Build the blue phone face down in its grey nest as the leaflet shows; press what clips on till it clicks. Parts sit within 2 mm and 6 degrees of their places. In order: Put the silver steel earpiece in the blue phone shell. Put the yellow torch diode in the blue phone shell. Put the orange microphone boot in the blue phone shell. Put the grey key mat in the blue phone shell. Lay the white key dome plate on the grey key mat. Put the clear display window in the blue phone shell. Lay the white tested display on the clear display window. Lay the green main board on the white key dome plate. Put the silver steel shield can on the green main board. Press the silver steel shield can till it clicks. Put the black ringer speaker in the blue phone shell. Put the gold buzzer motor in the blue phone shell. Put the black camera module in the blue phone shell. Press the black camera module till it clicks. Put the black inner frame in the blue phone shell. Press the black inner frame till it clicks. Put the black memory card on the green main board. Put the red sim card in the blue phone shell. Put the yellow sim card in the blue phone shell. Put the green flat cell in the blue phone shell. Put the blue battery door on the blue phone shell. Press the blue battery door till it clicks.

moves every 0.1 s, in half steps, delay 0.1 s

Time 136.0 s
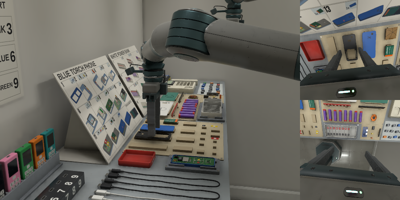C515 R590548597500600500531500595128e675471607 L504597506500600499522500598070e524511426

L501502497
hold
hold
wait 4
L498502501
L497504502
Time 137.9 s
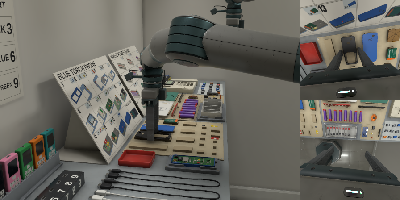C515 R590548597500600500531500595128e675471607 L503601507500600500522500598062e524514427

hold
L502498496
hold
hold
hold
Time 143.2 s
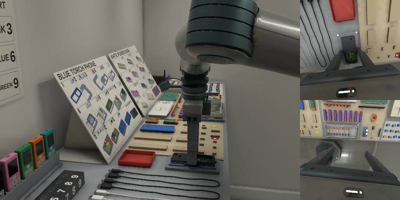C515 R590548597500600500531500595128e675471607 L530598456500600499522501598062e529505376

L491492501
L488496503501500502460
L488498503501500502460
L488500503500500500469
L491502501
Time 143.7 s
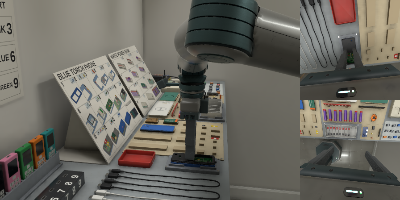C515 R590548597500600500531500595128e675471607 L528597457500600500522500598022e529504376

L495506499
L499508498
L501508497
L502510499
L501512497
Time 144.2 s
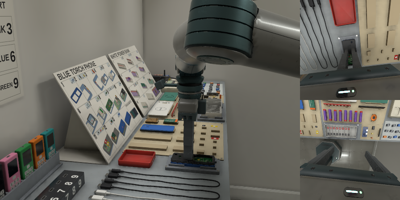C515 R591548596500600500531500595128e675471607 L527598457500600499522500598014e529505376

L501516497
L501518497
L501522497
L501524497
L502526499
L501500497
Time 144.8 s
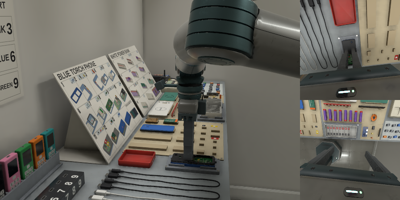C515 R591548596500600500531500595128e674471607 L527598457500600500522500598014e528506376

L501500497
hold
hold
hold
hold
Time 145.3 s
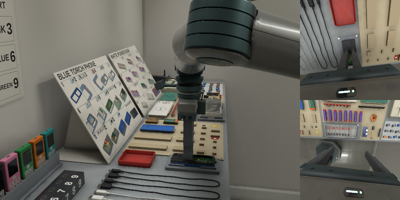C515 R590548597500600500531500595128e674471607 L527598457500600499522501598014e529506376

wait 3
L503496498
L503492498
L502482499
L502474503
L510468525
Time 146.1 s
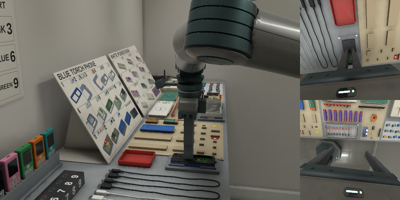C515 R590548596500600500531500595128e675471607 L527597457500600499522501598014e529505376

L518468552500500500535
L528472588e485476590
L536478613e483476614
L541484631e485480638
L544490636e490488642
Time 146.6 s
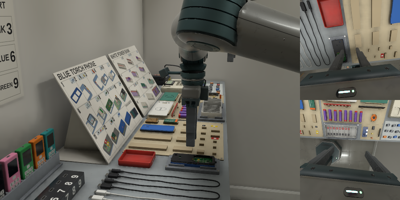C515 R590548596500600500531500595128e675471607 L531591469500600499522501598049e527501388

L545494638503500501500e496494641
L545496638e503500641
L545498638e510502642
L545500638
L543504639
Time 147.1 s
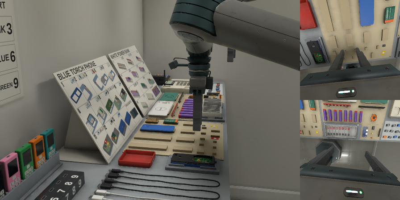C515 R590548597500600500531500595128e675471607 L540590501500600499522501598049e527499417

L545506638
L545510638
L543512634e542526633
L537520612
L529524590
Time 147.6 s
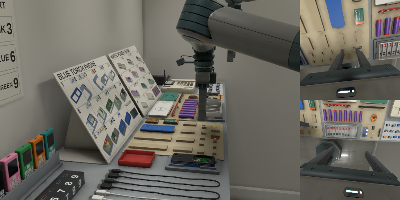C515 R590548597500600500531500595128e675471607 L549592529500600499522501598049e533503446

L517526553
L508524526
hold
hold
hold
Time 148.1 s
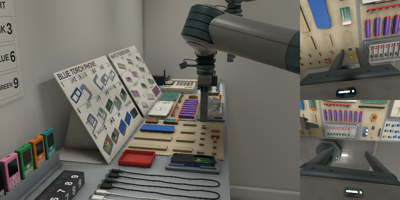C515 R590548596500600500531500595128e674471607 L552597539500600500522500598049e537507457

hold
hold
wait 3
L499500478
L494500457498502501500
L487504438
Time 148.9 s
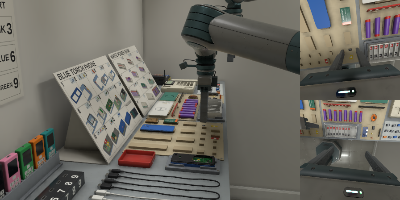C515 R590548597500600500531500595128e675471607 L552597538500600500522500598049e537507457

L487508434497502499500
L489516449497502499500
L495522471
L500524488
L502520496
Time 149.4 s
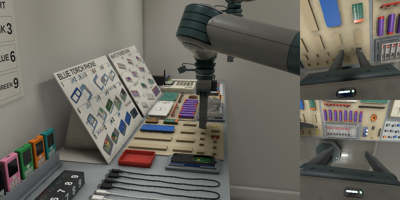C515 R590548596500600500531500595128e675471607 L549600528500600499523501597049e532507449

L502516496
L501510497
hold
hold
hold
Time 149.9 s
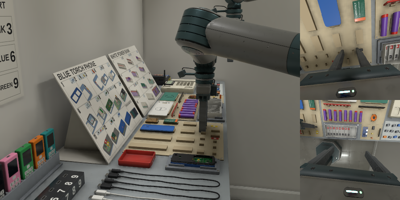C515 R590548596500600500531500595128e675471607 L549603527500600498523502597049e532509449

L501500497
L501502497
hold
L501504502
L503502505
L503502510
L505502516500500500503
L507502519500500500503
L507502519
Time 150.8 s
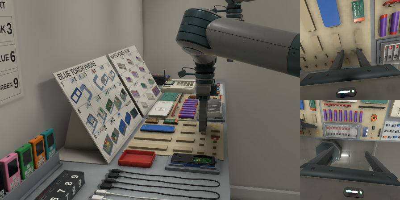C515 R590548596500600500531500595128e674471607 L550603529500600499523501597050e533510450

L506502515
L505504513
L505502513
L505504513
hold
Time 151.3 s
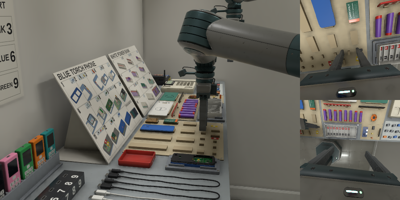C515 R590548596500600500531500595128e674471607 L550603532500600499523501597051e534511453

L502502503
hold
hold
hold
L503494501
L503490501
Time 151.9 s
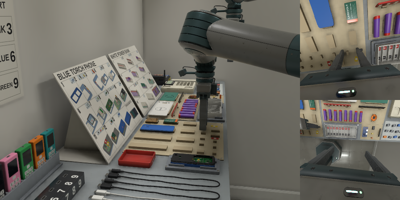C515 R590548596500600500531500595128e674471607 L551603533500600498523502597050e534511455

L502482499
L501476497
L501474497
L501478502501500502460
L497484523501500502460
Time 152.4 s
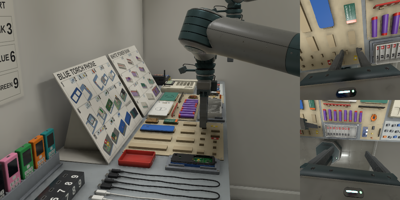C515 R590548597500600500531500595128e675471607 L551600534500600498523502597051e535509455

L492488546501500502461
L489494562504502502500
L489502564
L492512546
L495520524
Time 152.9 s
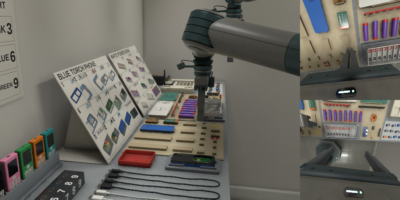C515 R590548597500600500531500595128e675471607 L549598543499600499524501597004e538510461

L500522507
L500520500
L501514497
L501510497
hold
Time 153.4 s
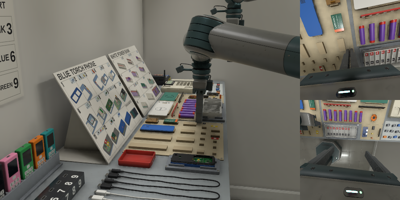C515 R590548596500600500531500595128e674471607 L549602546498600500524500597004e539514464

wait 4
L501502497
L503502498
L505504497
L509502495
L513502495
L519502493
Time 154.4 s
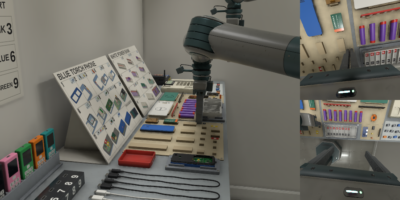C515 R590548597500600500531500595128e674471607 L549603546498600501524500597004e539514464

L523504491
L526504492
L526504492
L524502493
L523504491
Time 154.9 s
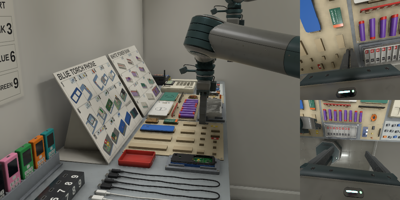C515 R591548596500600500531500595128e675471607 L553603545499600500524500597004e539514464

L525504490
L525504490
L527504491
L526504492
L526502492
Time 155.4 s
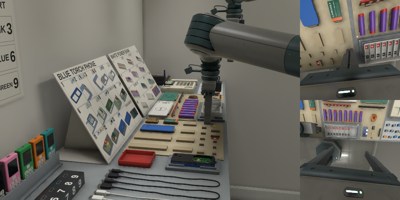C515 R591548596500600500531500595128e674471607 L557603544498600500524500597004e539513464

L525502490
L527504491
L529504490
L527504491
L523502491
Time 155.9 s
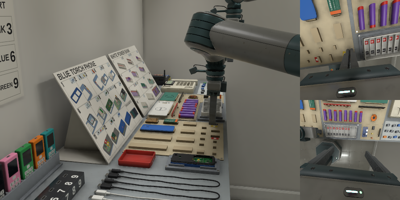C515 R590548597500600500531500595128e674471607 L561603543498600500524500597004e540512464

L519502493
L519504493
L521504492
L521502492
L515502494
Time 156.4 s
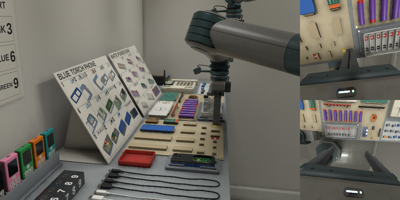C515 R590548597500600500531500595128e674471607 L565603542498600501524500597004e540511464

L511502496
hold
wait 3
L501496497
L501492497
L501484497
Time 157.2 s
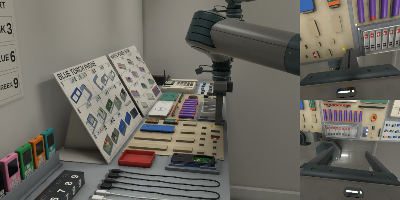C515 R590548597500600500531500595128e674471607 L567603542499600500524500597004e540511464

L502478499
L502478499
L505484497500500500521
L518488494500498500500
L533492490499496498500
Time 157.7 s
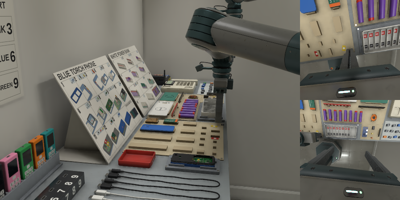C515 R590548597500600500531500595128e674471607 L567600541498600500524500597006e540509464

L544496488501496497500
L544504488501496497500
L532510491
L518516494
L507518496
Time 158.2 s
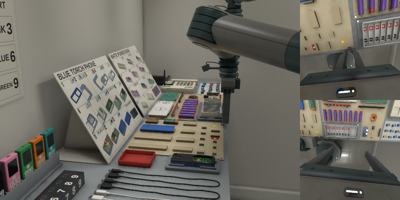C515 R590548597500600500531500595128e674471607 L573600540500600500522500598025e541508465

L502516496500500500496
L501512497
L501508497
hold
hold
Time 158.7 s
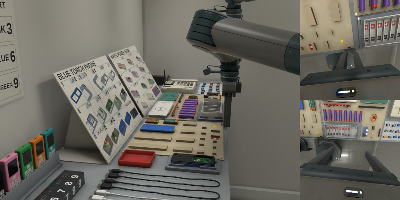C515 R590548597500600500531500595128e674471607 L574603540500600500522500598021e541510466

hold
hold
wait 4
L501498497500500500492
hold
hold
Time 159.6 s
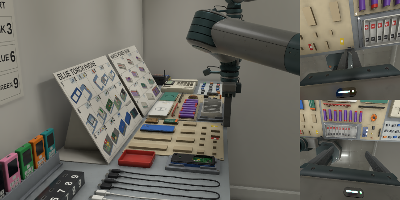C515 R590548597500600500531500595128e674471607 L574604540500600500522500598015e541510466

hold
L502496499
L502492499
L503484498
L502476496
L497470483
L488466463
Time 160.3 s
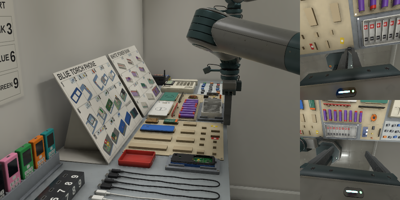C515 R590548597500600500531500595128e674471607 L575602540500600500522500598015e541509465

L477466432
L467468403e462466414
L461474381e455468394
L458478372e455472383
L458482367e458480376
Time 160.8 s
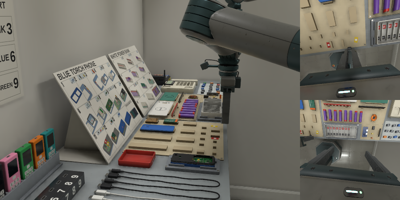C515 R590548596500600500531500595128e674471607 L569595524499600501522499598015e535503452

L457484366e464484373
L457488366e468488368
L457490366e473494365
L457492366e481496363
L457492366e488498359
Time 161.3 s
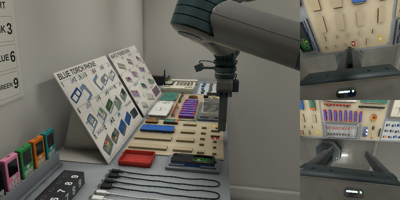C515 R590548597500600500531500595128e675471607 L559593497500600501522499598015e528499425

L457494366e495500355
L457496366e502508356
L457498366e510512353
L455502367e517518354
L460508380e521520368
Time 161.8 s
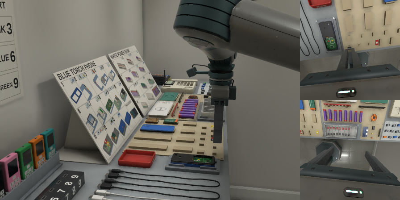C515 R590548597500600500531500595128e675471607 L550592470500600501522499598015e527500394

L468516401
L481522430
L489524460
L496522481
L500516493
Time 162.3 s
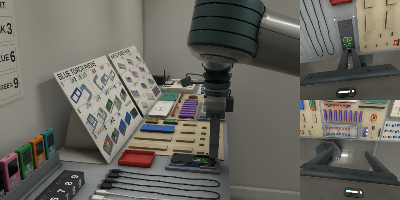C515 R590548596500600500531500595128e675471607 L544596454500600501522500598015e530504373

L501510497
L502504499
hold
hold
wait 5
L502498499500500500504
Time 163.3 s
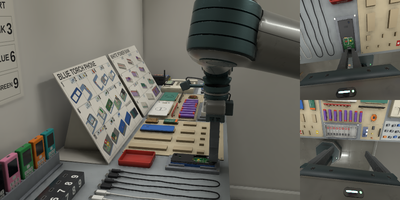C515 R590548596500600500531500595128e675471607 L544598453500600500522500598015e529506373

hold
hold
hold
L501500497500500500481
hold
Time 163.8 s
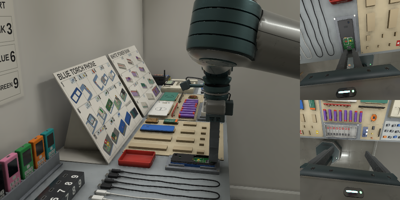C515 R590548596500600500531500595128e675471607 L544598454500600500522500598016e529506374

hold
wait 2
L499498498
L496496500
L491496501
L487498501
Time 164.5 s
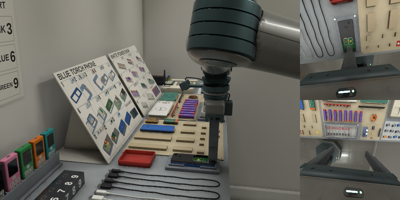C515 R590548596500600500531500595128e675471607 L544598454500600500522500598000e529506373

L487498501
L487498501
L487498501
L487500501
L491502501
